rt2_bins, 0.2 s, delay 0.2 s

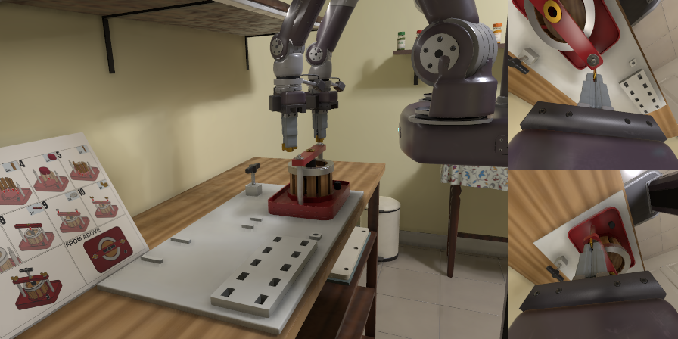R 388 -170 1041, 0 0 -100, -96 30 0, 4. L 405 40 1055, 0 0 -100, -64 77 0, 4. Base. Camera 80 936 1222, 42 -88 -24, -91 -42 -5

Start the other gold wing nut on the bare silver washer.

0 128 128 128 128 128 128 255 128 128 128 128 128 129 255 128 128 128
